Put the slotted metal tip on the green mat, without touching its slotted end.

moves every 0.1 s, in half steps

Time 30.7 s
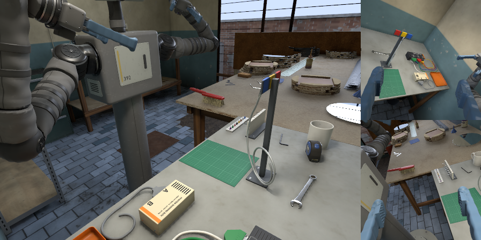C525 R457513410559544567571510431124e397564365 L508494514515533407413460471124e547536601

R500500500500500500495
R506502501500502500500
R518506502502506500481
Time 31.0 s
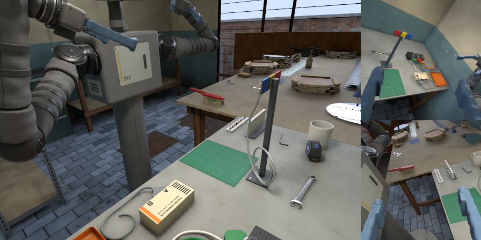C525 R457513410559544567571510430124e397565365 L508494514515533407413460471124e547536601

R541514505504512498500
R565522505506518496473
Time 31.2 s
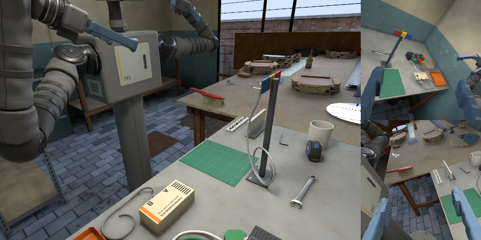C525 R459513410561543566569511429105e398566365 L508494514515533407413460471124e547536601

R591532508507526493500
R613538508507532493478e547556530
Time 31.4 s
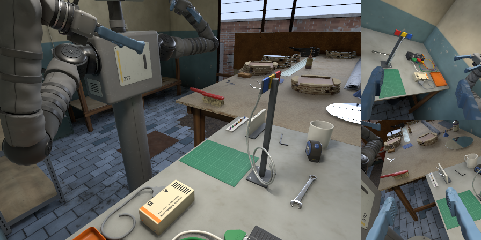C525 R466516411566541563565511425086e400569367 L508494514515533407413460471124e547536601

R627544511509538491500e553564538
R633546511509540491479e556566541
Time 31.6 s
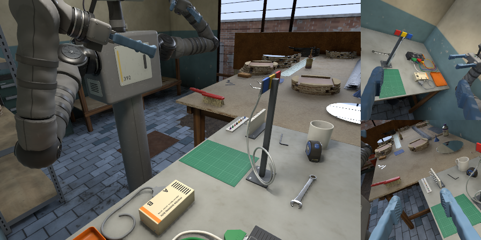C525 R476519412573538557557512419067e404574370 L508494514516533407413460471124e546535601

R635548511511540489500
R633548509511540487484
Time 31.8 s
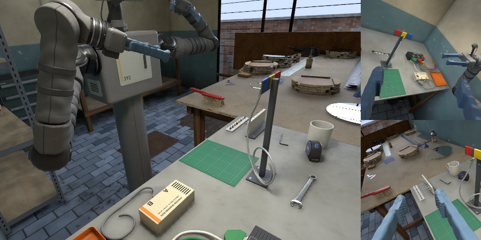C525 R488523413580535550548513413049e409579373 L508494514516533407413460471124e546535601

R633550505513540483500
R632552499514540479490e544596589
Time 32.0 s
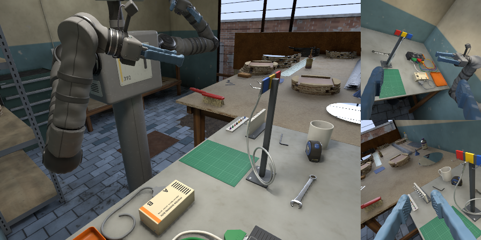C525 R496526413584531544541514410036e413585378 L508494514516533407413460471124e546535601

R628556495516538473500
R620558490517534468497
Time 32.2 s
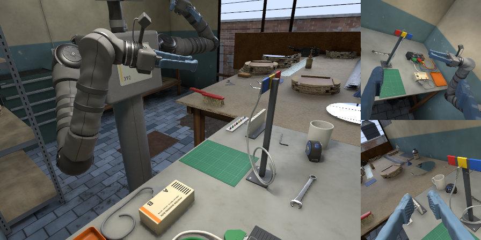C525 R510532413592522534530517406026e416594386 L508494514516533407413460471124e546535601

R609556485517532464500
R599556480517528462500
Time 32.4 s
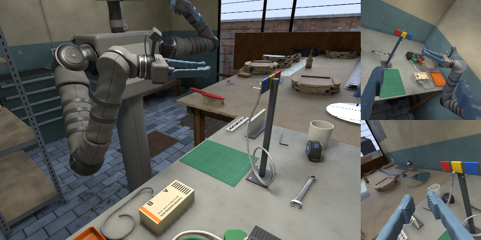C525 R519536412596512526524519405023e419603398 L508494514516533407413460471124e546535601

R588556474517526460500
R578556471517522458500e509576676
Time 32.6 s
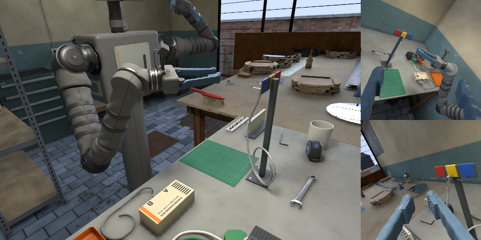C525 R527541410598500520520521404023e420611411 L508494514516533407413460471124e546535601

R570554468516522456500
R566554468516520456500
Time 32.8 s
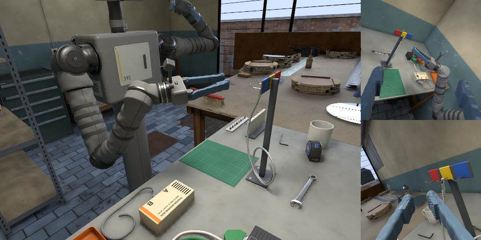C525 R533545408598487515517523404023e420616424 L508494514516533407413460471124e547535601

R560550469517520458500
R554546471515518463500
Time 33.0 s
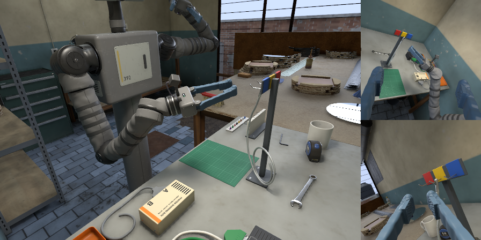C525 R538549405596475509516526405023e421618435 L508494514516533407413460471124e547535601

R542538476514516471500
R531530481510512479500
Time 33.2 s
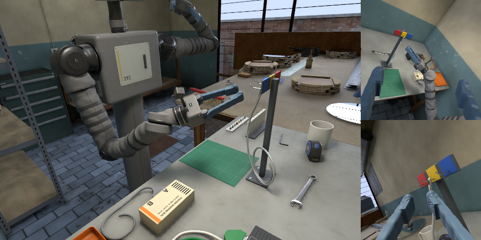C525 R541552404594467505514527405023e422619441 L508494514516533407413460471124e547535601

R519518486507508487500
R509510493
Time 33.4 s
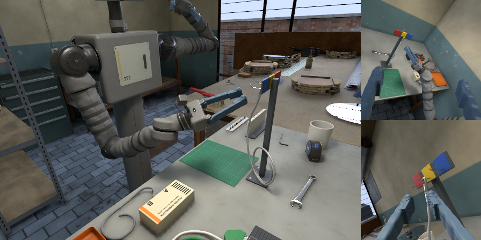C525 R544554402592461500513530405023e423619443 L508494514515533407413460471124e547536601

hold
hold
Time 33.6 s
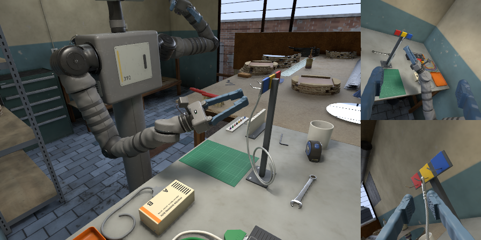C525 R544555402592460499512530405023e423619444 L508494514515533407413460471124e547536601

hold
R502500500
R510498499
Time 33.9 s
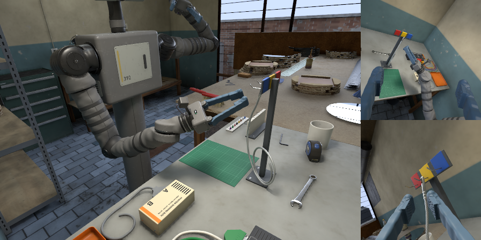C525 R545555402592460499512530405023e423619444 L508494514515533407413460471124e547536601

R522498500
R536498499
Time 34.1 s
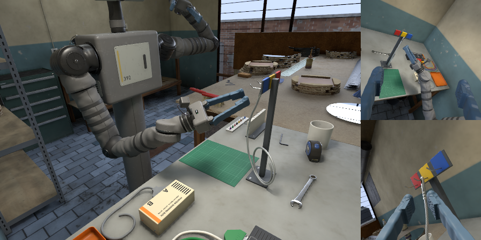C525 R546555402592460499512530405023e424619443 L508494514515533407413460471124e547536601

R544496498502500500500e529488483
R546496498e526488476
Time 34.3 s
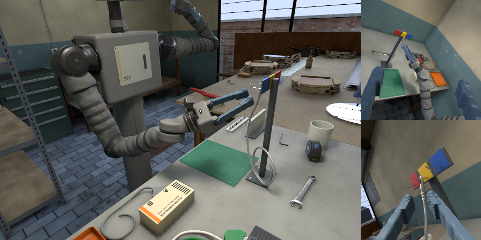C525 R549554401592460499512530406023e427618442 L508494514515533407413460471124e547536601

R542498498e520490474
R536500499
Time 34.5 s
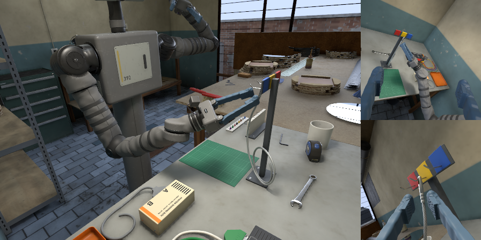C525 R552554401592460499512531406023e429617440 L508494514515533407413460471124e547536601

R528502500
R518500498
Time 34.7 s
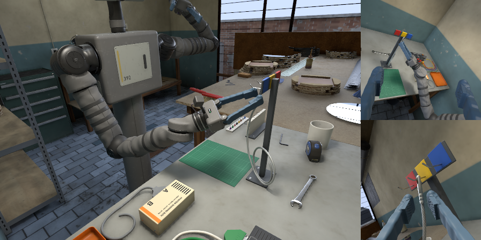C525 R556554401592460499512531406023e430616439 L508494514515533407413460471124e547536601

hold
hold
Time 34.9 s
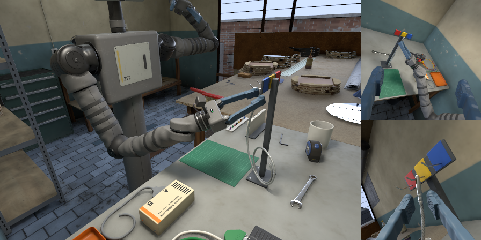C525 R557554401592460499512531406023e431616439 L508494514515533407413460471124e547536601

R502500500500500500477
hold
